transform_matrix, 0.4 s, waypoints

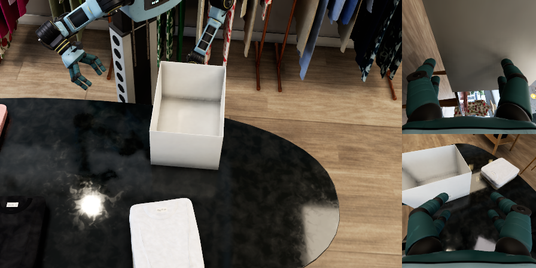R 273 -465 1125, 77 25 -59, 35 -93 6, 72, tips 19 -43 131, 19 45 131, -19 45 131, -19 -45 131. L 308 -47 807, 51 -86 6, -5 4 100, 112, tips 19 64 132, 19 -66 131, -19 -66 131, -19 66 131. Camera 1410 -1075 2424, -42 45 -79, 68 73 6
right matrix: 0.532 0.352 0.770 0.273 0.250 -0.934 0.254 -0.465 0.809 0.058 -0.585 1.125; gripper: 0.072; thumb: 0.019 -0.043 0.131; index: 0.019 0.045 0.131; middle: -0.019 0.045 0.131; ring: -0.019 -0.045 0.131
left matrix: 0.857 -0.046 0.514 0.308 0.516 0.039 -0.856 -0.047 0.020 0.998 0.057 0.807; gripper: 0.112; thumb: 0.019 0.064 0.132; index: 0.019 -0.066 0.131; middle: -0.019 -0.066 0.131; ring: -0.019 0.066 0.131

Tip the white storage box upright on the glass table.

right matrix: 0.533 0.351 0.770 0.273 0.251 -0.934 0.253 -0.465 0.808 0.059 -0.586 1.125; gripper: 0.053; thumb: 0.019 -0.033 0.131; index: 0.019 0.034 0.131; middle: -0.019 0.034 0.131; ring: -0.019 -0.034 0.131
left matrix: 0.940 0.062 0.335 0.256 0.340 -0.208 -0.917 -0.068 0.013 0.976 -0.217 0.834; thumb: 0.019 0.066 0.131
